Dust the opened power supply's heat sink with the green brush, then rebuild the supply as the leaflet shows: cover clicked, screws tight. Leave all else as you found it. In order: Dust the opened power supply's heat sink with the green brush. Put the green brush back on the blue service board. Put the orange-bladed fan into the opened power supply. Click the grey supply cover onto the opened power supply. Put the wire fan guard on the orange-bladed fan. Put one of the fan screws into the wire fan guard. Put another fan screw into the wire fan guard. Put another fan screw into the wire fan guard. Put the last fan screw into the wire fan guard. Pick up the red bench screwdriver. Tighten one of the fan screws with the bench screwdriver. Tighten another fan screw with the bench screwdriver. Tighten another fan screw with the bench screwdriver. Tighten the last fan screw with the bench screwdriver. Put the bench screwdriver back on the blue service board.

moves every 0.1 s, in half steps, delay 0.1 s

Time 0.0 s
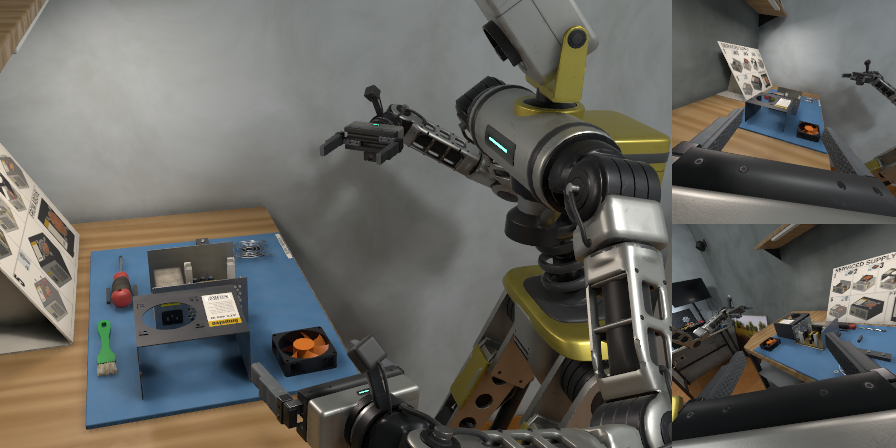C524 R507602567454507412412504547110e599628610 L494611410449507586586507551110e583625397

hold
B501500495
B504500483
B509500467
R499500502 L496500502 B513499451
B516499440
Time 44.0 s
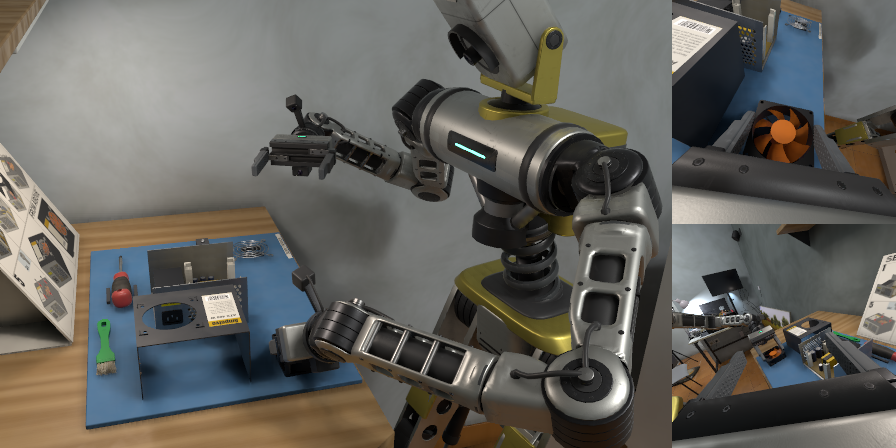C524 R480602540482507402402504518110e554628608 L489647474472558577594500534079e566610394

L497472501
L491446507
L487426513
L477408523
L467406532
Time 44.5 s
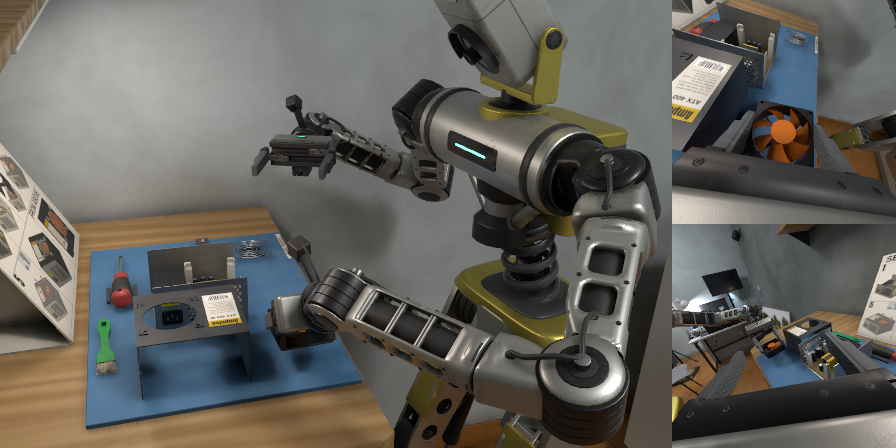C524 R480602540482507402402504518110e554628608 L488637476472558577594500534079e563606393

L450426549502502501500
L433452562
L423478571500502500500e412486562
L421498574500502500500e416488571
L419508578
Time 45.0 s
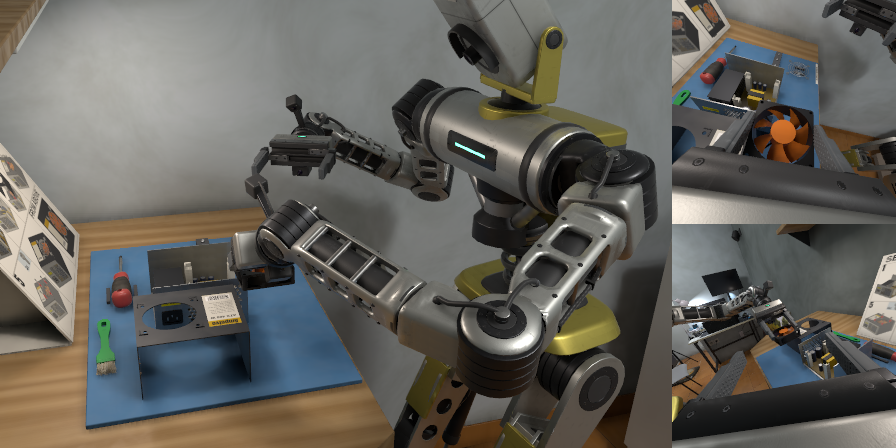C524 R480602540482507402402504518110e554628608 L471620491474558577595499532079e543600402

L420512576499502502500
L424510569499502502500
L434510561
L454514542
L472518523
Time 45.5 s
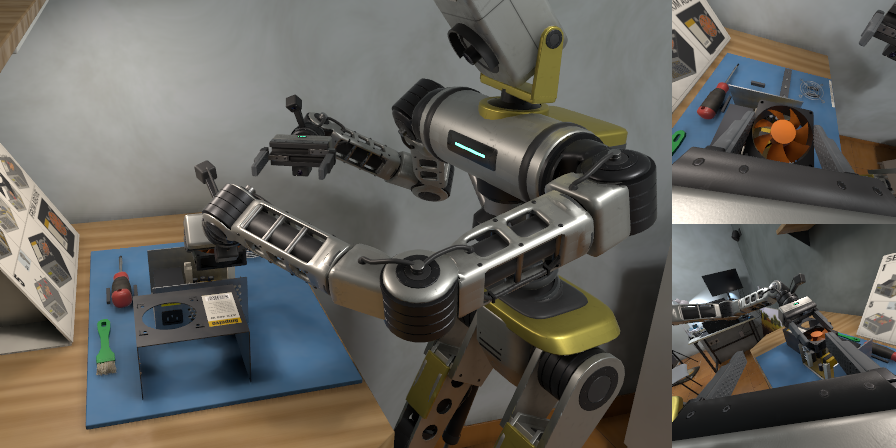C524 R480602540482507402402504518110e554628608 L453623508476558578595499530079e525598425

L487516506
hold
hold
hold
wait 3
L500502500500502500500
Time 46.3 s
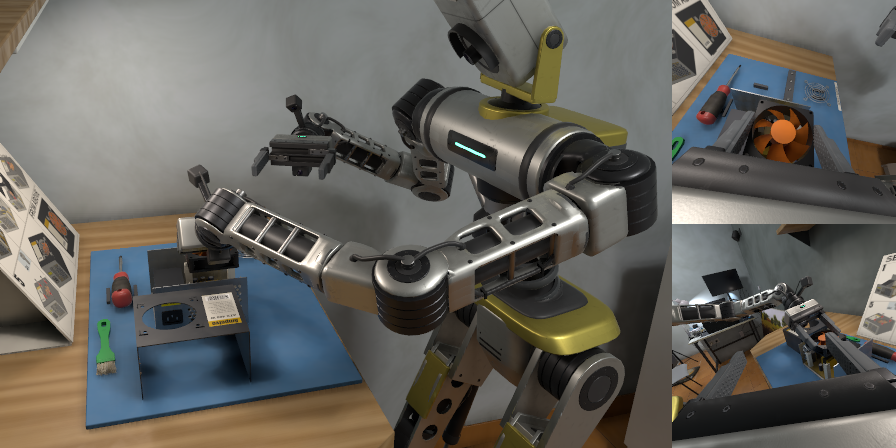C524 R480602540482507402402504518110e554628608 L449625511475558578595500531079e524599429

L500506500
L502508501
L502510501
L502510501
L500510500
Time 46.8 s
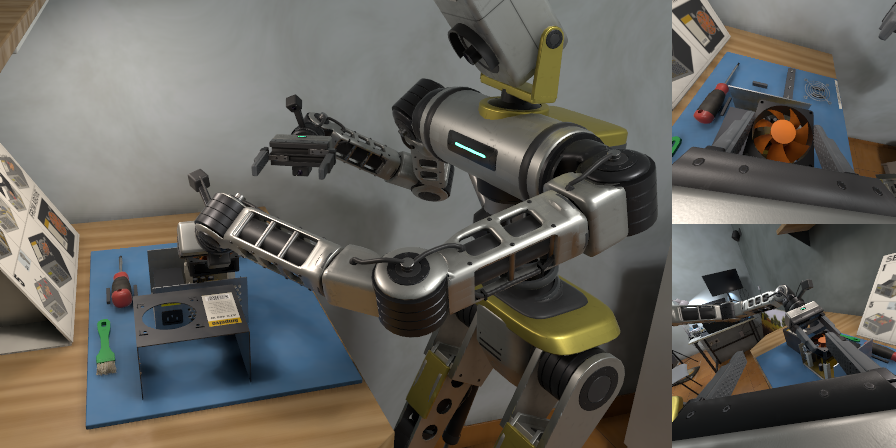C524 R480602540482507402402504518110e554628608 L450627511476558578595500530079e524600430

L500510500
L500510500
L502510501499502497500
L502510501
L500508500500500500500
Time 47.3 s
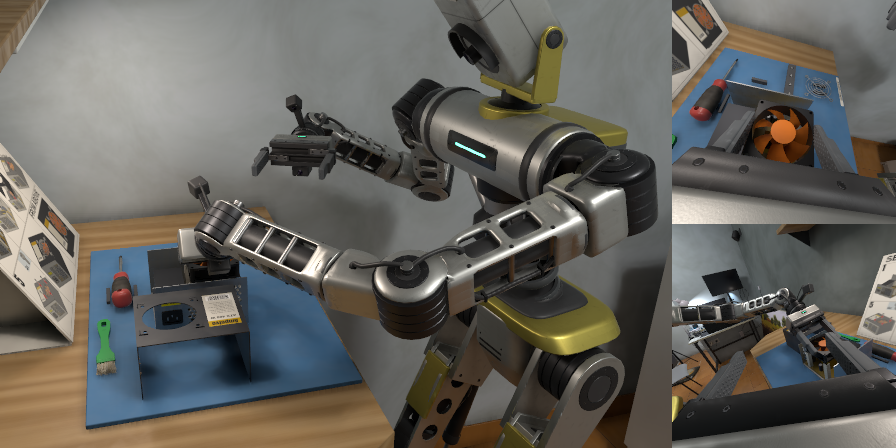C524 R480602540482507402402504518110e554628608 L450630511477558578596499529079e524601430

L500508500
L500508500
L500512500
L500508500
hold
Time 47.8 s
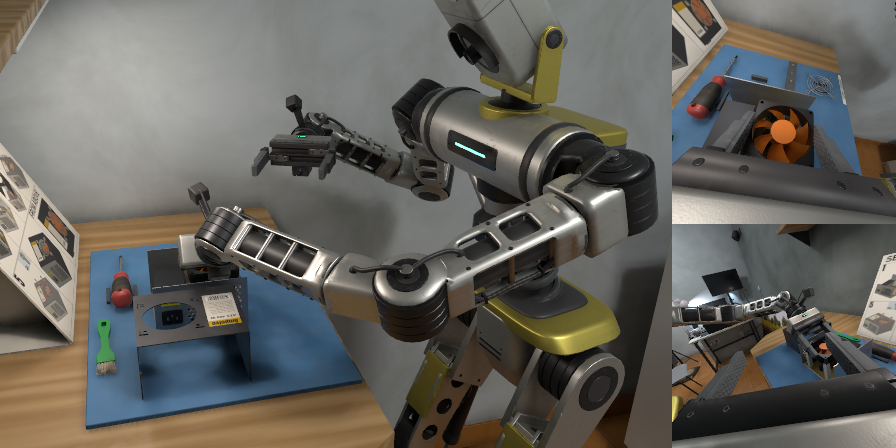C524 R480602540482507402402504518110e554628608 L450632512476558578596499529079e524602431

hold
L500502500500500500513
hold
hold
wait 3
L500486500
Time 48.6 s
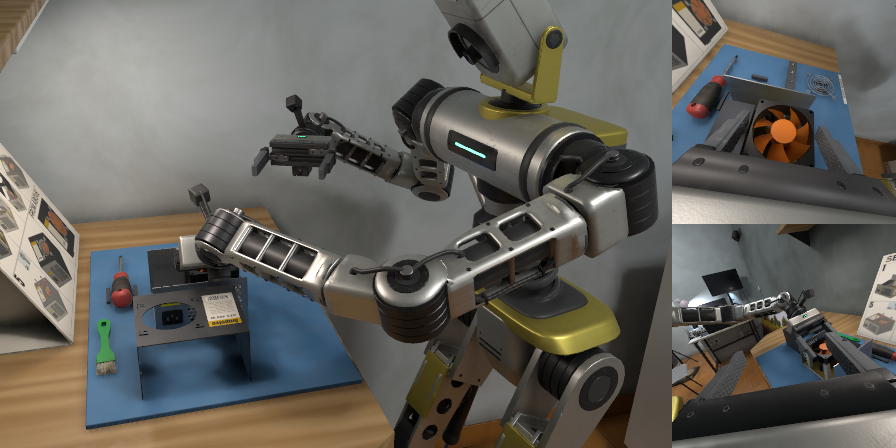C524 R480602540482507402402504518110e554628608 L450633511476558578596500529092e524603431

L502470497
L509458477498496499500
L516456454498490499500
L525464431498486499500
L531474416498484499500
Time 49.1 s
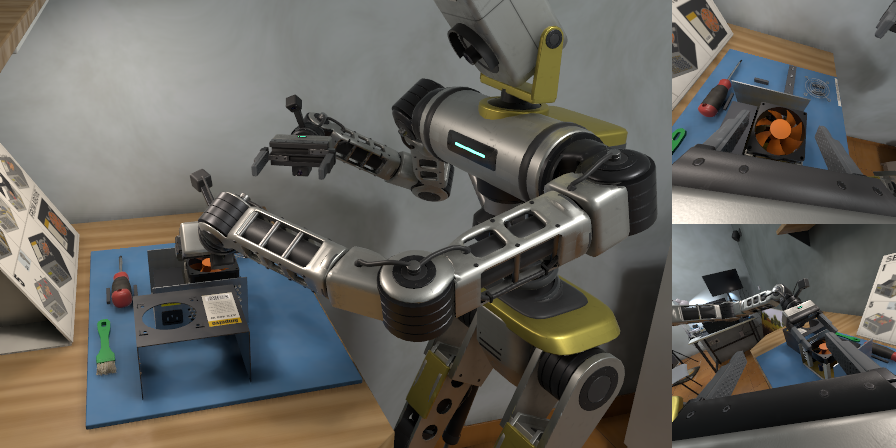C524 R480602540482507402402504518110e554628608 L451626508475559577595499531092e526599425

L535484409497484498500
L533490408497484498500
L533494408497482498500
L535496407497482498500
L536496408497482498500
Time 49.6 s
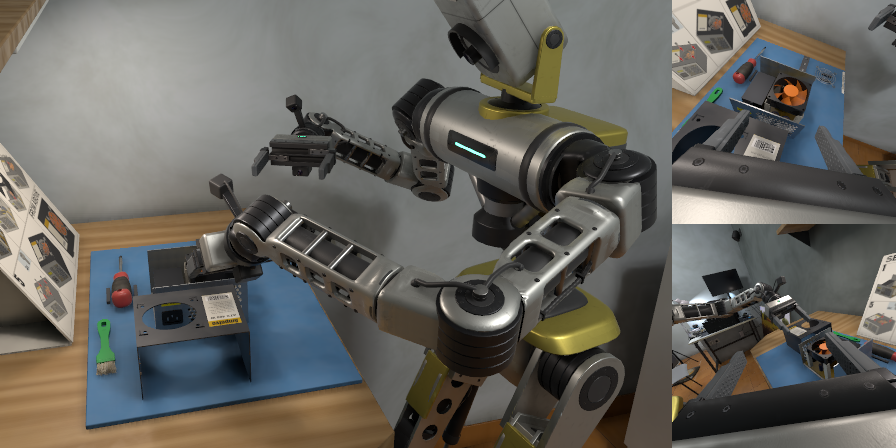C524 R480602540482507402402504518110e554628608 L461621483463561570588500547092e540596404

L535498409497484498500
L532498414497484498500
L529498424497486498500
L521498441498490499500
L515498460498492499500
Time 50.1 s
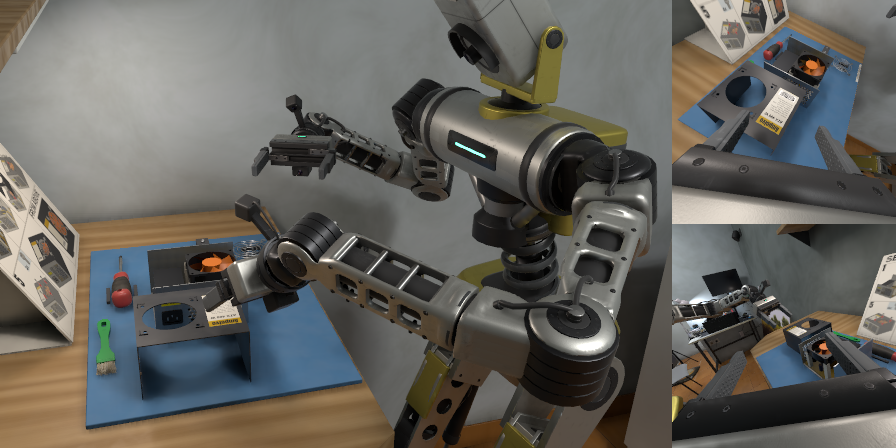C524 R480602540482507402402504518110e554628608 L469620461454563562580500560092e558593391

L508498479
hold
hold
hold
B500500496
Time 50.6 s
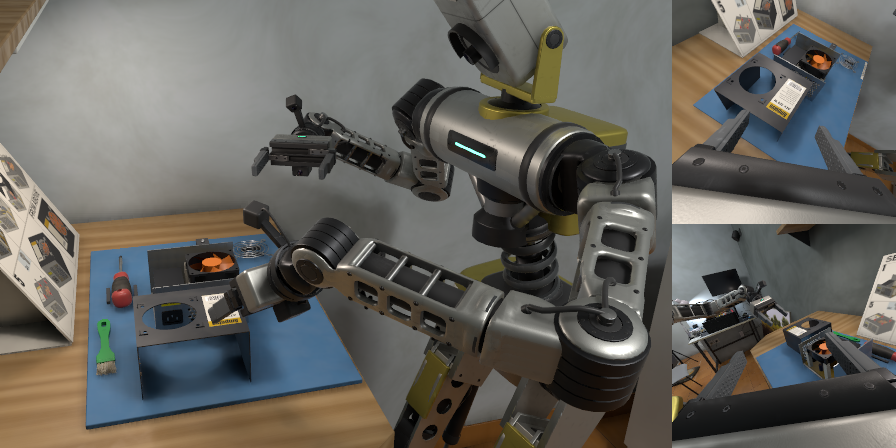C524 R480602540482507402402504518110e554628608 L472619454451564559577500563092e562593389

B500500484
B500500468
R501500503 L499500502 B500500452
B500500441
L499500502 B500500433
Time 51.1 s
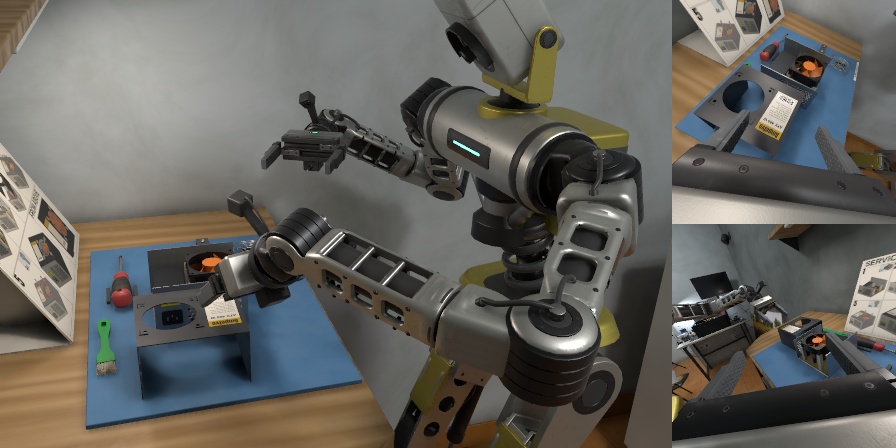C524 R484602550472507404404504529110e562628610 L466619466458564564584500554092e552593390

L499500502 B500500431
B500500433
R500500500 B500500440
B500500450
B500500465
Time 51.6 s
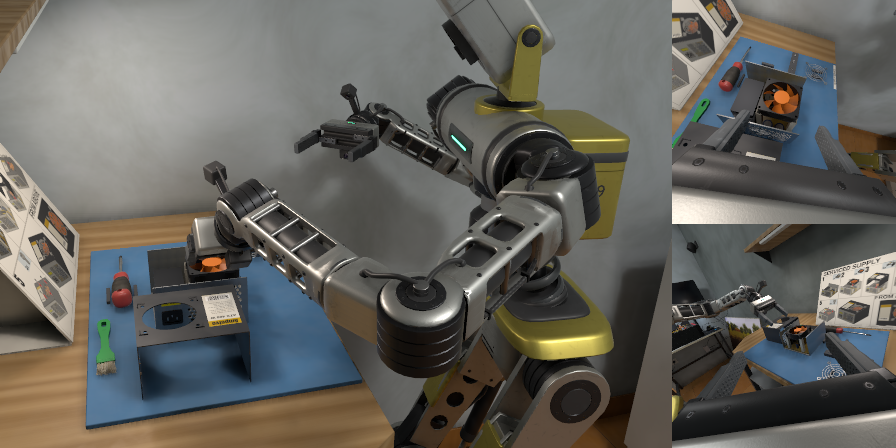C524 R496602572450507414414504551110e587628610 L458619494475564572594500533092e523593400

L501500498 B500500482
hold
R498500496 L499500497
hold
R500500500
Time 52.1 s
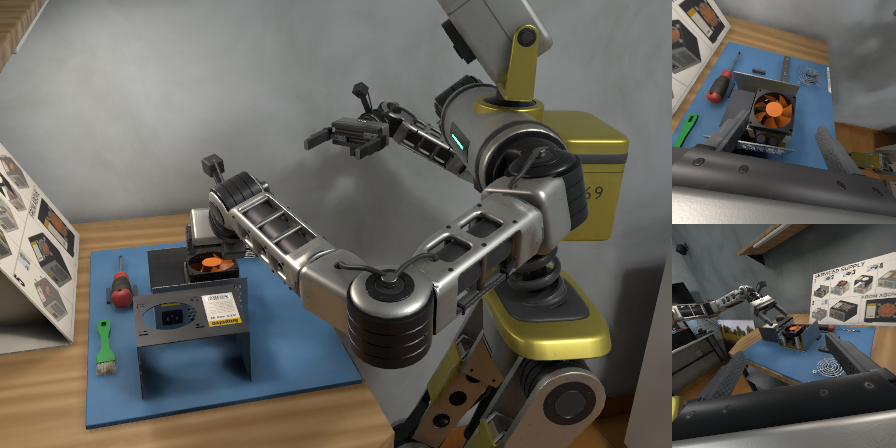C524 R498602575446507416416504555110e593628609 L458619499478564573596500528092e515593404

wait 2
L501500498498500499500
L501502491492500498500
L501504479482500494500
L501508470475500492500
L502510466470500492497
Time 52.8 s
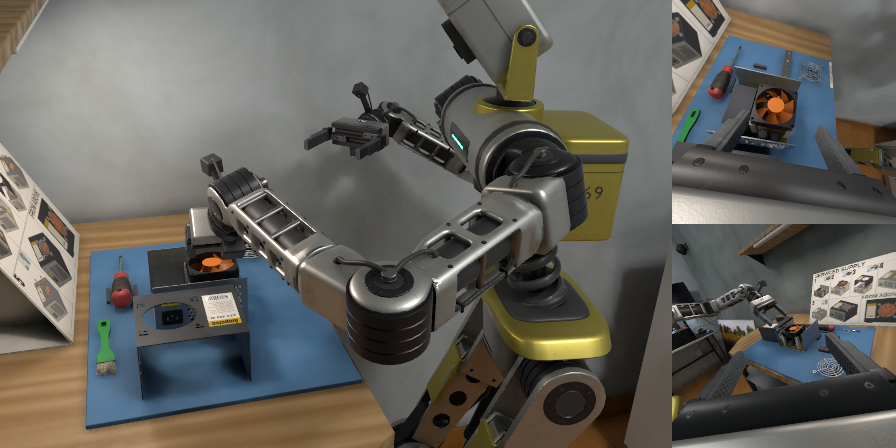C524 R498602575446507416416504555110e593628609 L458620497480569569596500528092e515591404

L501508463467500492500
L500506461466498491500
L501508459467498490500
L503508460467500490500
L502506462467500490500
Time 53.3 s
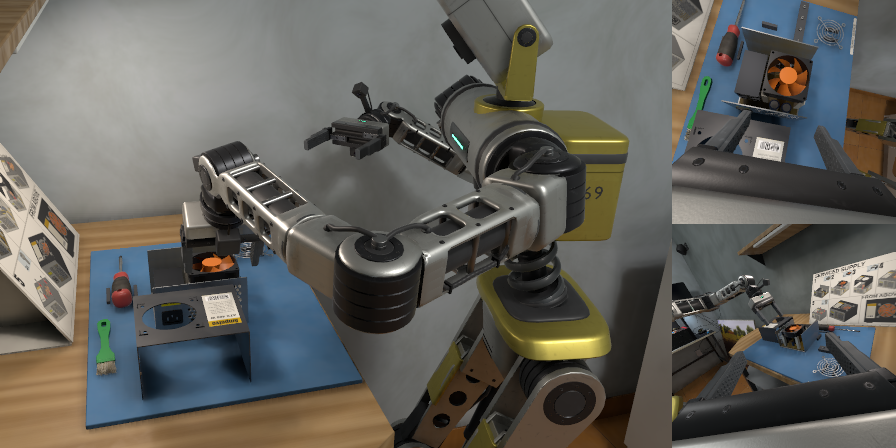C524 R498602575445507416416504555110e593628609 L458622487486588546596500529089e511583406

L502504462467500490497
L503504460467500490500
L503504460468500491500
L501504463470498492500
L501504468472498493500
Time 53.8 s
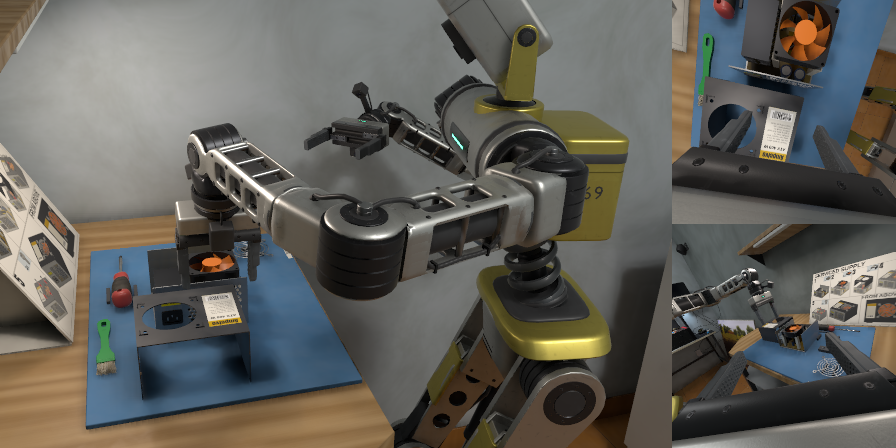C524 R498602575445507416416504555110e593628609 L459623476495598517596500529086e507577411

L501502475478500494500
L501500482486500496500
L502500489492500498500
hold
hold
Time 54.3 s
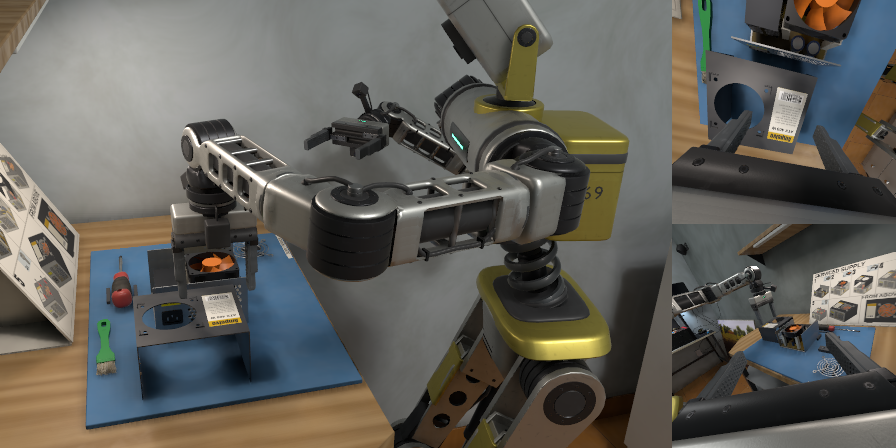C524 R498602575446507416416504555110e593628609 L459624470500600500595500530086e505574414

hold
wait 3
L500520500
L500538500
L501540498
L501530498
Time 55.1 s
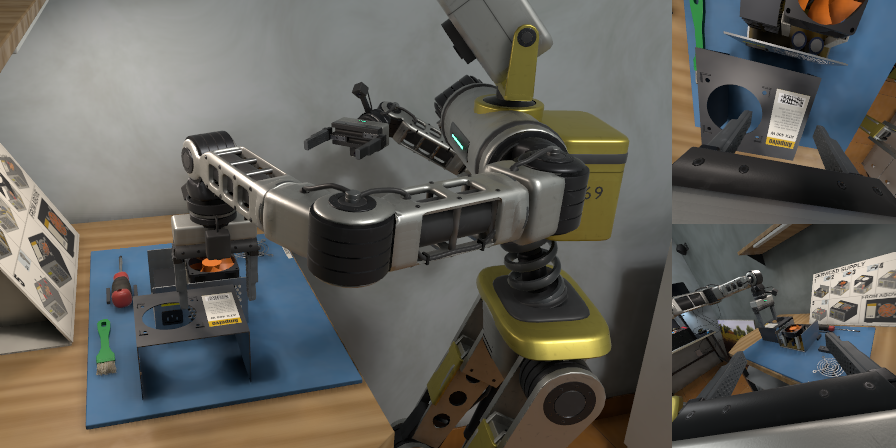C524 R498602575446507416416504555110e593628609 L459628470500600500595500530086e505576414

L503518499
hold
hold
L500500500500500500460
L498500499500500500460
L498500499500500500460
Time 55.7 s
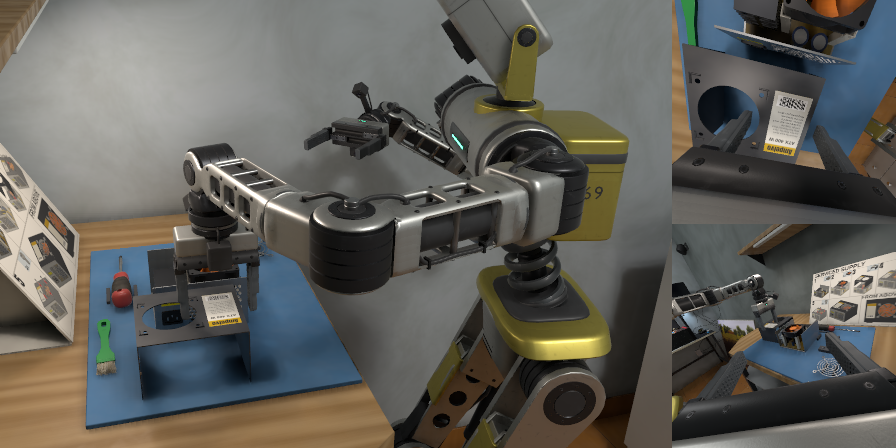C524 R498602575446507416416504555110e593628609 L460632470500600500595500530086e505578414

L500500500500500500490
L500500500500500500490
L500500500500500500490
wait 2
L500484500
L500468500
L499452502501500503500
L499444502
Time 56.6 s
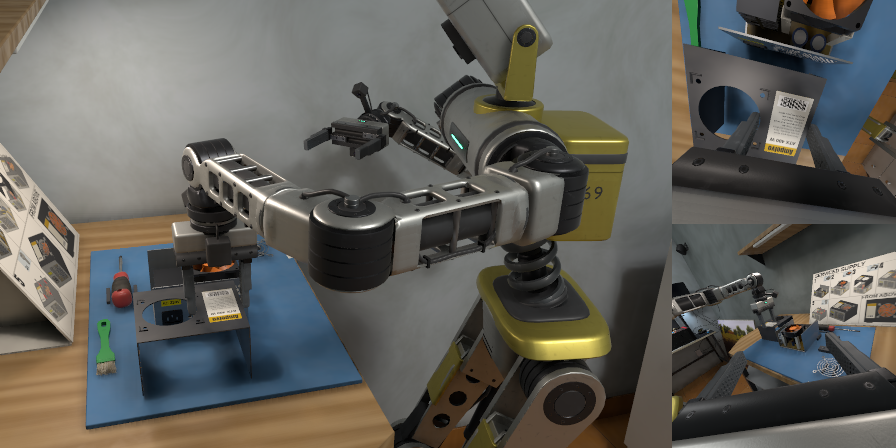C524 R498602575446507416416504555110e593628609 L460629470501600500595499530065e505577414

L500438500
L500434500
L500432500
L499432502499496502500e499462509
L490446513499474502500e492466521
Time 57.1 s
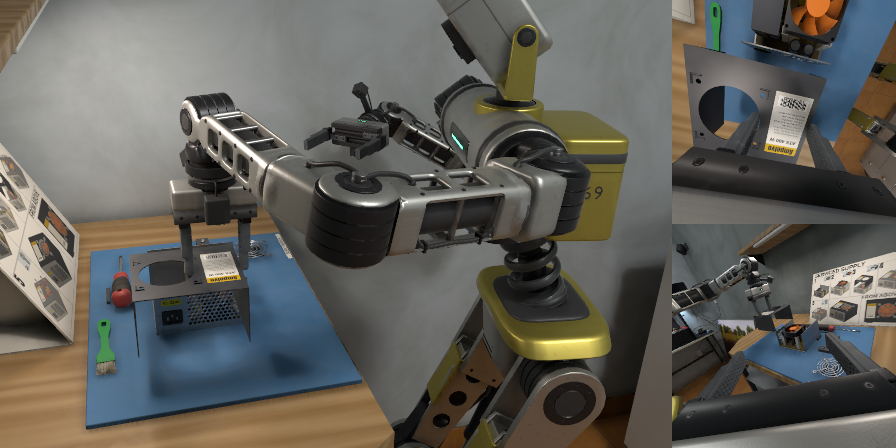C524 R498602575446507416416504555110e593628609 L460615470500600500595500530065e505570415

L480462525500448500500e485474533
L475472534500424500500
L474474536499406502500
L471480541499398502500
L465488547502396501500
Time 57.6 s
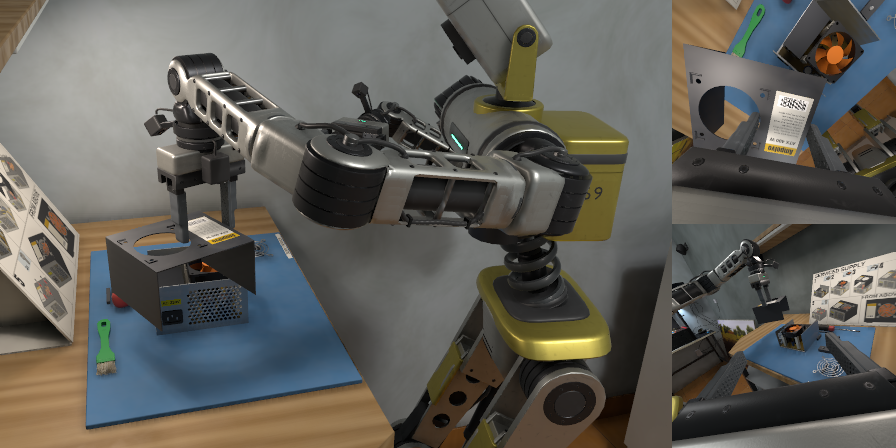C524 R498602575445507416416504555110e593628609 L455603475500600500573500568065e501563423

L462494552501396503500
L462494552499396502500
L463496550500396500500
L464498549500396500500
L465504547499398502500
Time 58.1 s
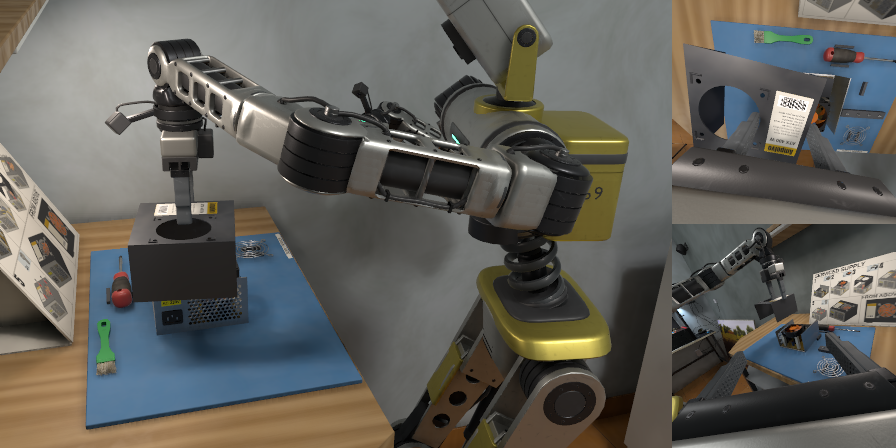C524 R498602575445507416416504555110e593628609 L445601489500600501475499597065e496560440

L467508543499398502500
L469512540500396500500
L474514536500396500500
L482518527500398500500
L488518516500400500500
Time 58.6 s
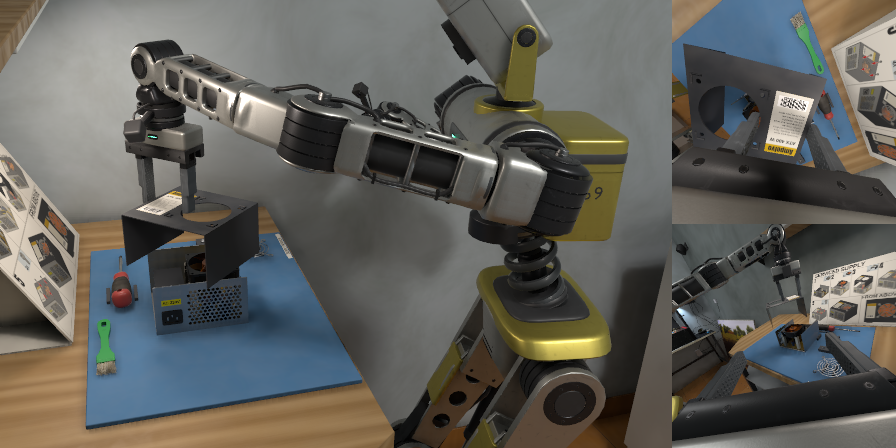C524 R498602575445507416416504555110e593628609 L436604501499600501406499535065e495561459

L492518509501418498500
L496516507501442498500
L500508504499470497500
L502502501498490499500
hold
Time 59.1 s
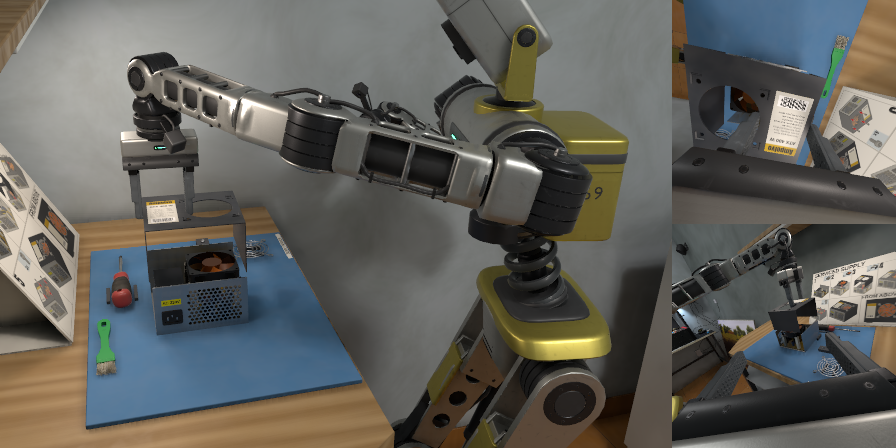C524 R498602575446507416416504555110e593628609 L434608504499600500404500471065e495563465

L501498498501500498500
hold
hold
hold
hold
hold
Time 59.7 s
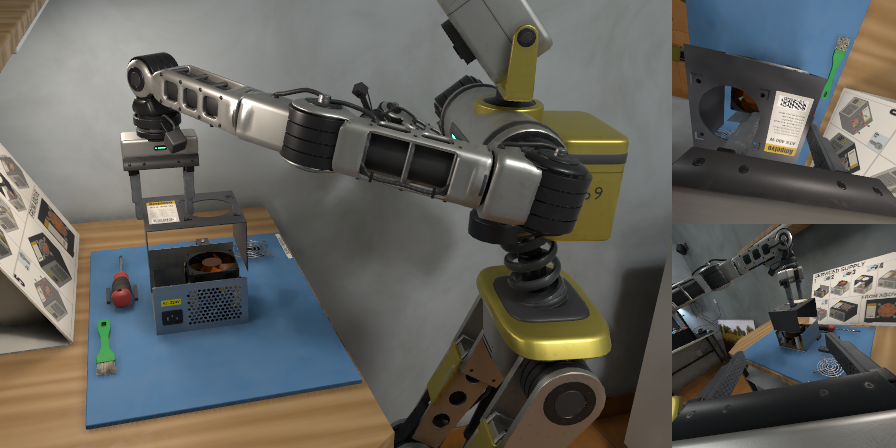C524 R498602575446507416416504555110e593628609 L434609504500600500404500470065e495563466

hold
L501502498
L501506498
L501506498
L501504498
L501504498500498500500
L502506501
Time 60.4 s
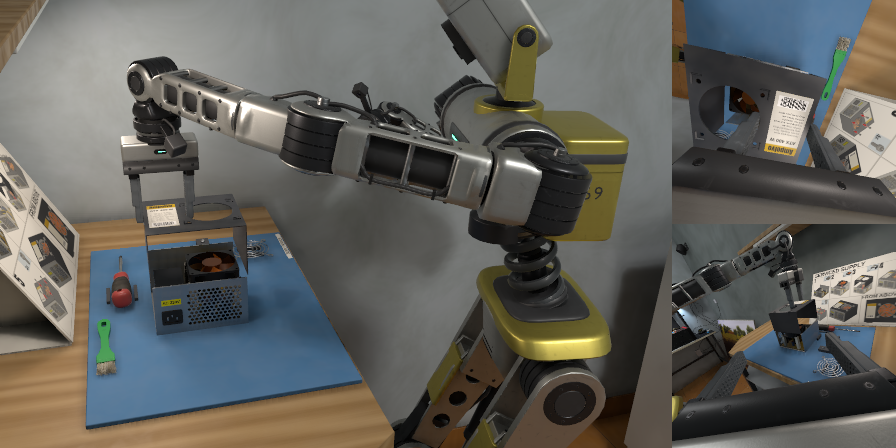C524 R498602575446507416416504555110e593628609 L434610503500600500404500470065e494564465

L502506501
L500506500
L500506500
L502504501
hold
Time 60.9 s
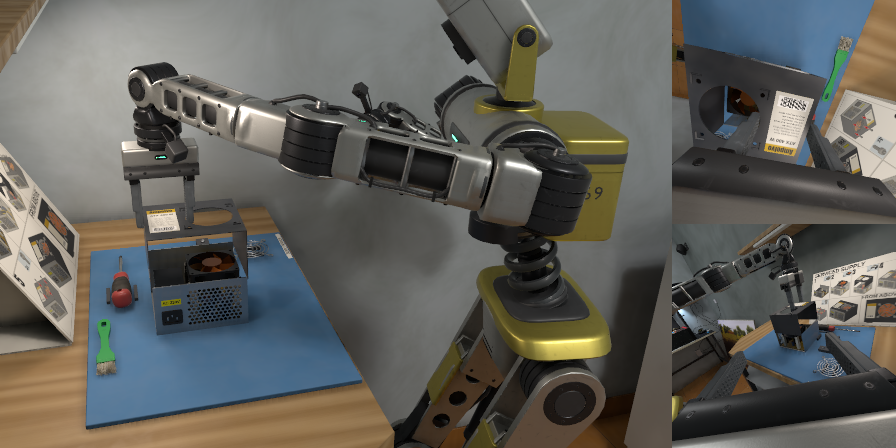C524 R498602575446507416416504555110e593628609 L434612503500600500405500470065e494565464

hold
L501526498
L501554498
L501570498501502498500
L501566498
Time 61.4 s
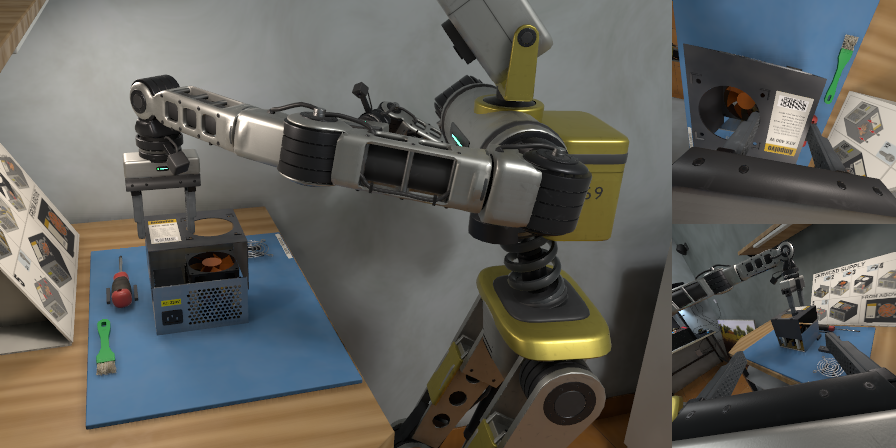C524 R499602575446507416416504555110e593628609 L434617503499600500405499470065e493568462

L502552501
L502536501
hold
L501504498499500497500
hold
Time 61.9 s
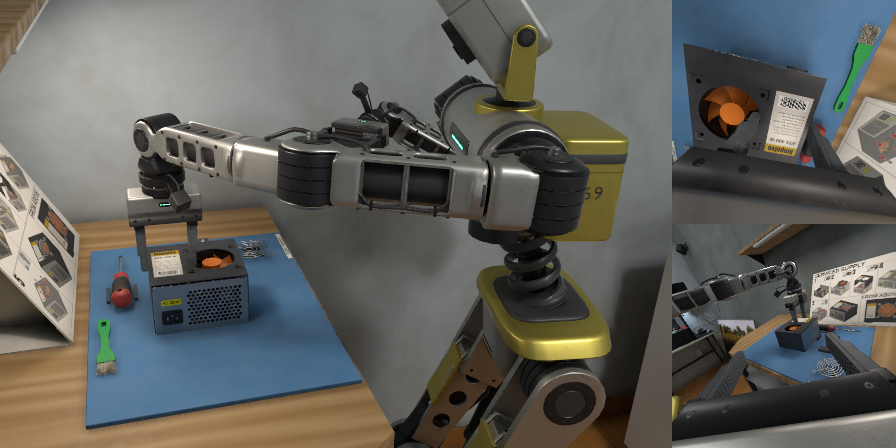C524 R498602575446507416416504555110e593628609 L434631503500600500404500470065e493574461

hold
L502500501500500500515
hold
hold
hold
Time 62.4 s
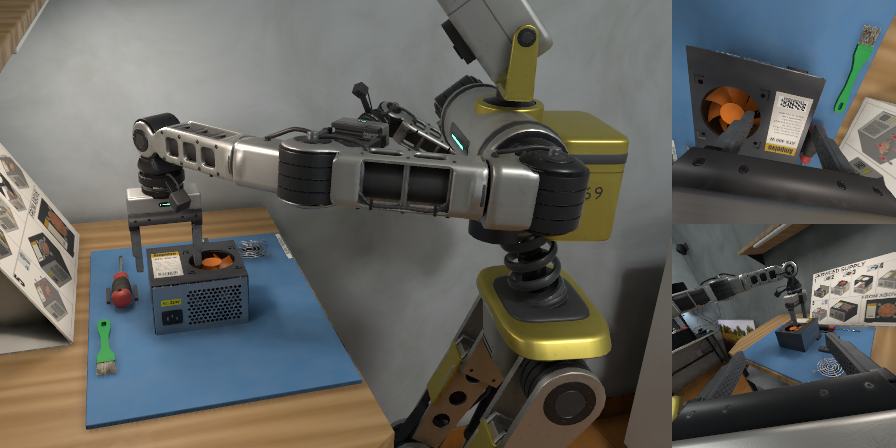C524 R499602575446507416416504555110e593628609 L434631503500600500405500470080e493575462

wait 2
L503492502500500500482
L510484503500500500460
L516484505500500500460
L519494507500500500460
L517502507500500500465
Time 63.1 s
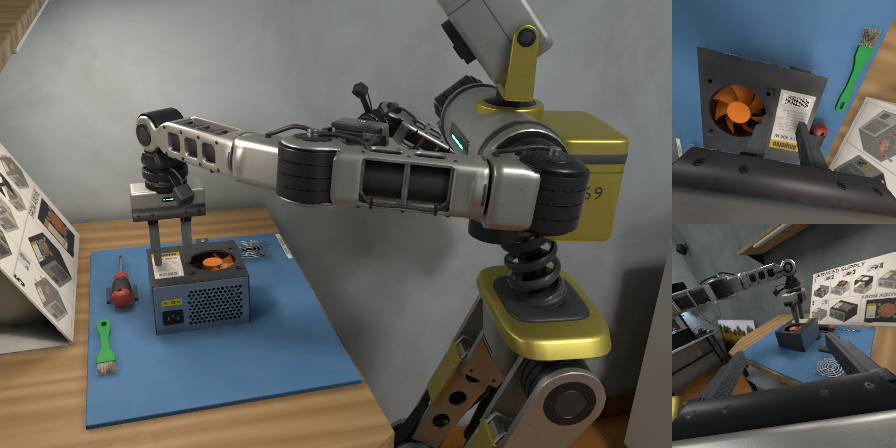C524 R498602575446507416416504555110e593628609 L436629504500600500405500470035e493573460

L511508504
L506506501
hold
hold
hold
L500504500
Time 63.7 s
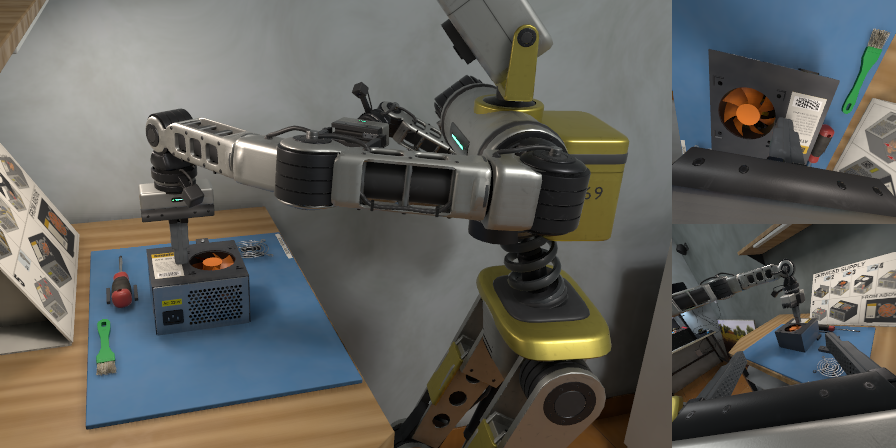C524 R498602575446507416416504555110e593628609 L439630505500600500405500470000e493573457

L500510500
L500514500
L500516500
L500522500
L500528500
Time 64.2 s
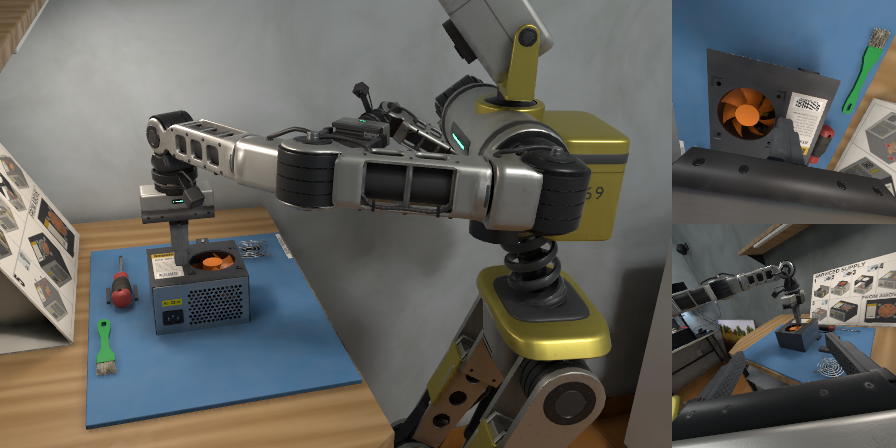C524 R499602575446507416416503555110e593628609 L439630505500600500405500470000e493574457

L502530501
hold
hold
L498490499
L499476502501504498510
L503450511503526502508
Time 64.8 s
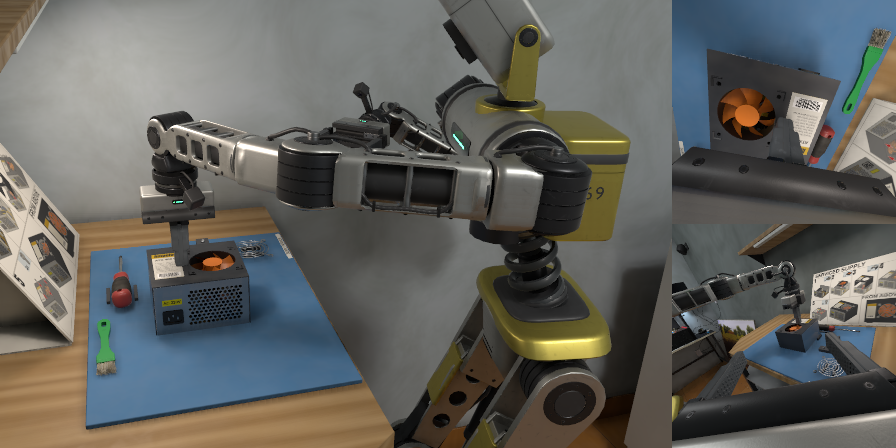C524 R499602575445507416416504555110e593628609 L439630505500600500404500470000e493574458

L511436521507552504519
L515426537514578508500
L522432550517594510537
L527452565519602518500
L532478575522602525528
